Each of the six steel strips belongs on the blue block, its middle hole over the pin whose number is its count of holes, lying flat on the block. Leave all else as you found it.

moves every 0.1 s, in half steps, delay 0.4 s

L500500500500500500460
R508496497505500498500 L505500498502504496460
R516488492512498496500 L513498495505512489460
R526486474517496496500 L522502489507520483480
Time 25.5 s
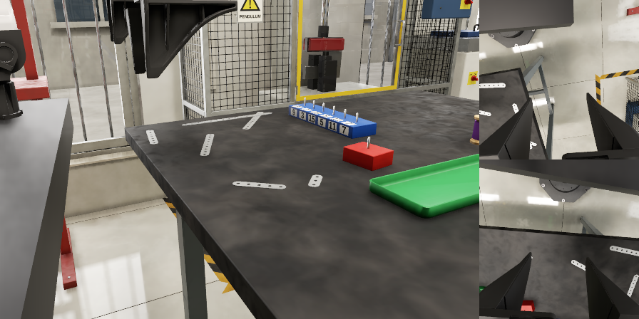C520 R471514369501600501463499593075 L440510452501600501465500594075

R535480452520496498500 L526506483509530478500
R546470430 L532510474508540475500
R555472408 L536516469508546475500
R557480392519496497500 L540520466506550474500
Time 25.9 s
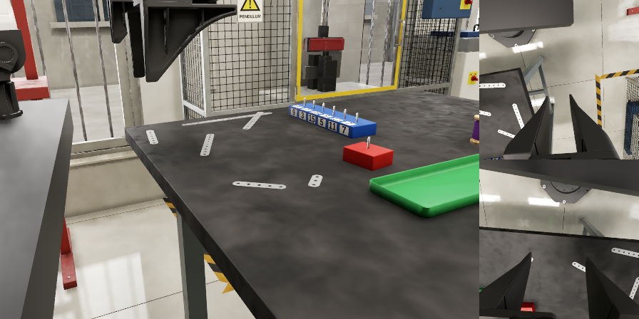C520 R471516367501600500463500593075 L441510452502600501467499594026

R557492381 L539522462506554474500
R558496379 L539520462504554474500
R557496381512492496500 L539520462503554471500
R556494383 L540520460502554473500
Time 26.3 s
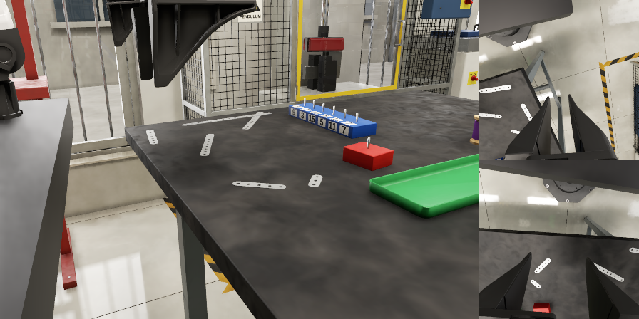C520 R478514352502600504465497594075 L443512447510599503483498599026

R555494382511492494500 L540520460501556472500
R550496387 L541520458501556472500
R545500395511492494500 L541520458499556471500
R538502412509492495500 L539520458498556473500
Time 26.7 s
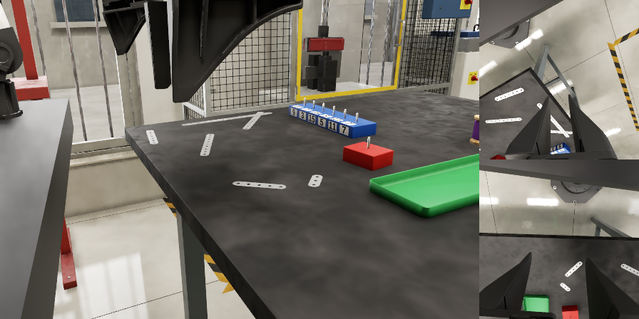C520 R486515334502600504468497595075 L446515442518598501503498600026

R529502428509492495500 L540518456498558473500
R524500447509492495500 L540518456495558474500
R517498464509494495500 L540520456495558474500
R513496479 L536528454492556477500
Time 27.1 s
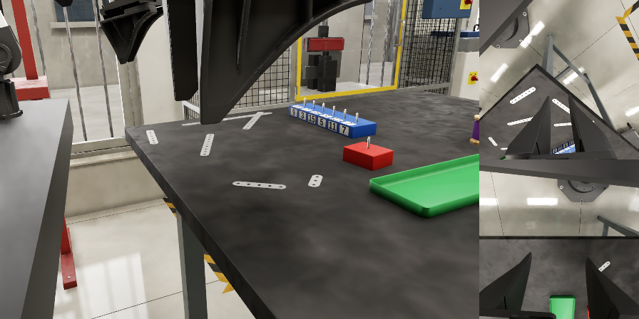C520 R493515316503600505470496595075 L450518437526596496526497597026

R507496492 L532544453487556484500
L529548449484556485500
L529546449484556487500
L527544449484558485500
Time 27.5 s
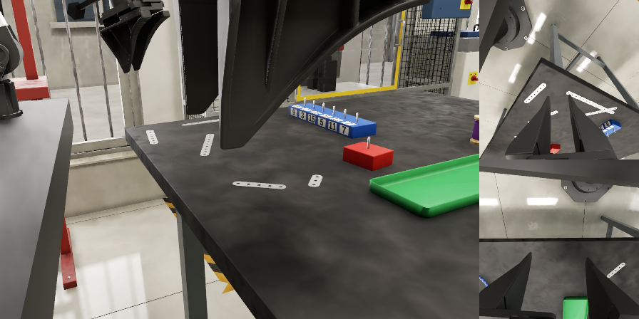C520 R497515306504600505470496595075 L453522430532594485550497586026

L527536449485558483500
L527534449484556481500
L527534449484556481500
L525536450483556482500
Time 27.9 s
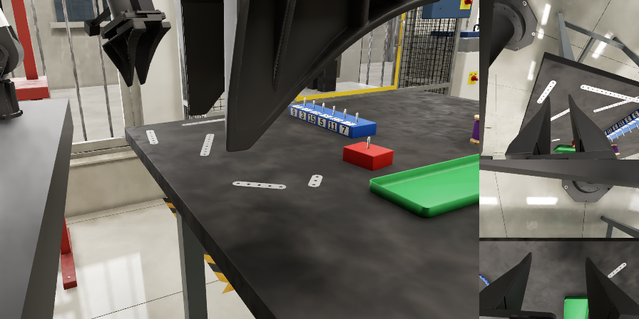C520 R497515305504600505469496595075 L456528424530591473568499573026

L523538449483554484500
L531532456485550483500
L541522463486546481500
L544518471489540480500
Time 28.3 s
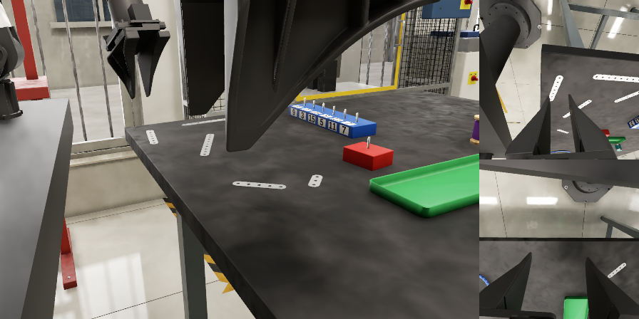C520 R497515305504600505469496595075 L459532419528588460583499555026

L543516474490536481500
L532518479491528485500
L517524479493522491500
L506524481493516495500
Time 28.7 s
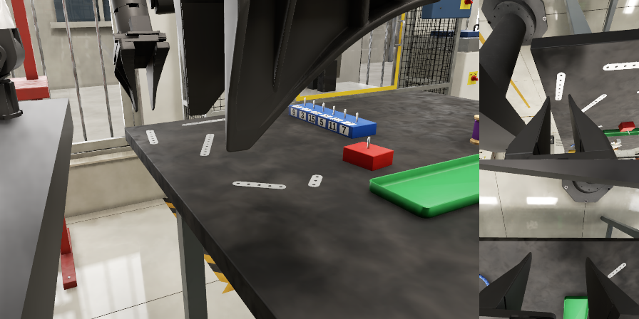C520 R497515305504600505469496595075 L461537414522584450592499538026

L500520483494510498500
hold
hold
L496510488496506500500
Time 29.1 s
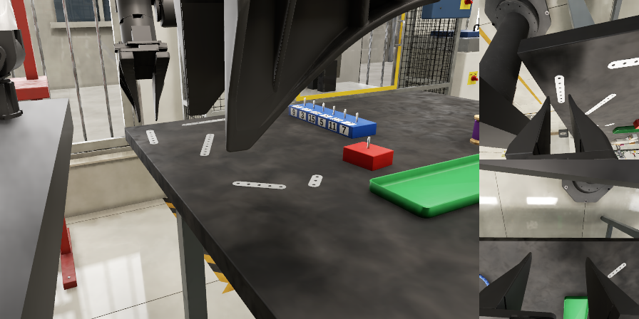C520 R497515305504600505469496595075 L462540412519582446596498529026

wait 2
L499514487
L502518486494506498500
L503524486493506495500
L504530484
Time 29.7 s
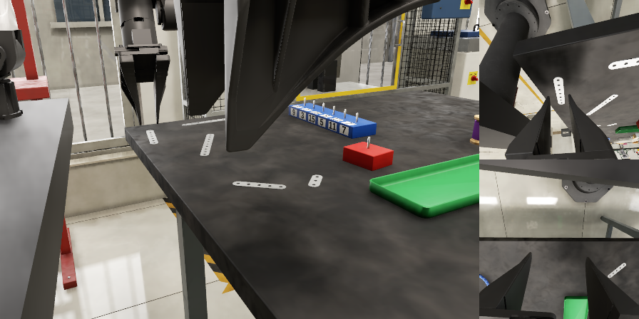C520 R497515305504600505469496595075 L462541412518582445596498528026

L500532485
L496530488494504498500
L494526489496504500500
L494520489496504500485
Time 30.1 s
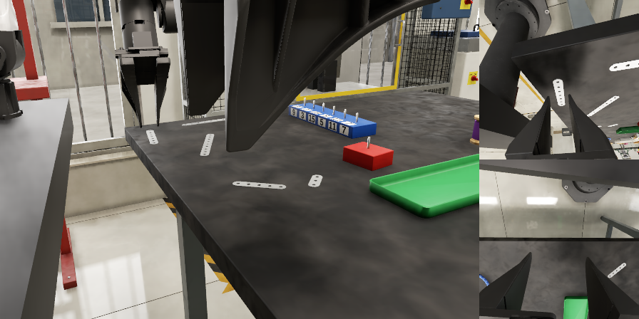C520 R497515305504600505469496595075 L462543411518581445596497528026

hold
L490520487497504503500
L489520491497504503497
hold
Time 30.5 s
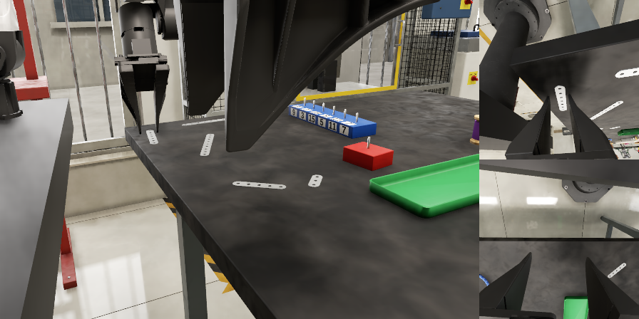C520 R497515305504600505469496595075 L462545411519581444596497528021

hold
hold
hold
L490514503506496502500
L494508510513488501500
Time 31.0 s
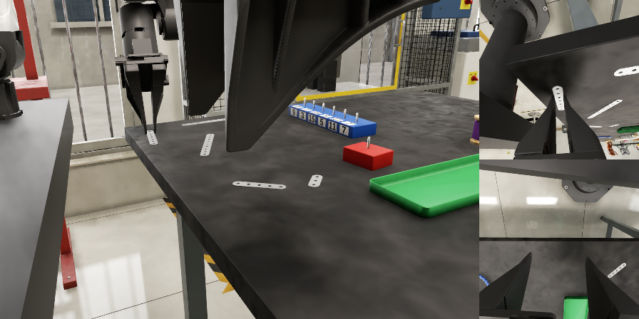C520 R497515305504600505469496595075 L463545411519580443596497527012

L495506513514478502500
L493508512516468502500
L494508510516460504500
L494508510513454505500
L494508509510448506500
L492508510508446507500
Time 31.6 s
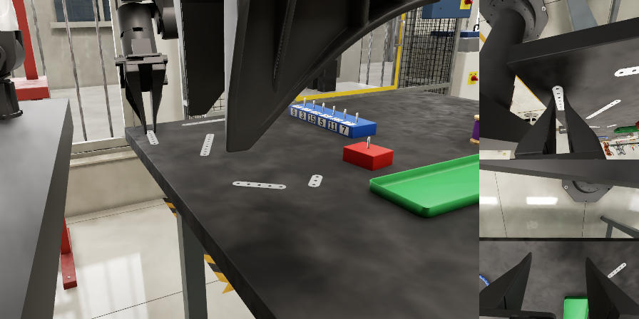C520 R497515305504600505469496595075 L462544411523581446594496533012

L491508507508444507500
L491508507507444509500
L491508507505442509500
L490510509505442509500
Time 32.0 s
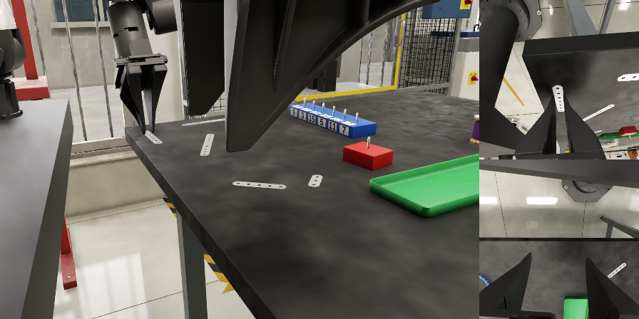C520 R497515305504600505469496595075 L462544411531583453586496550012

L488510508505442509500
L486510507505442509500
L486510507503442508500
L484510507503442508500
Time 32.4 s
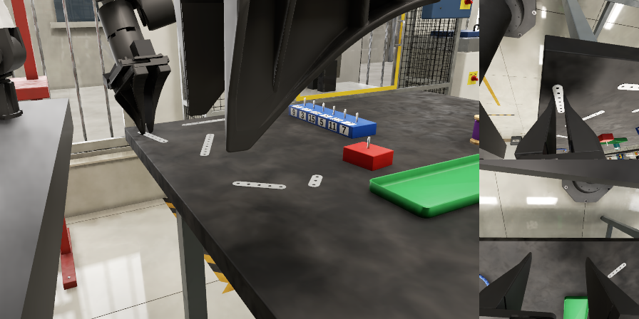C520 R497515305504600505469496595075 L461544410537584461575498566012

L484510508503440508500
L484510508503440508500
L482512508503440510500
L482512508501440509500
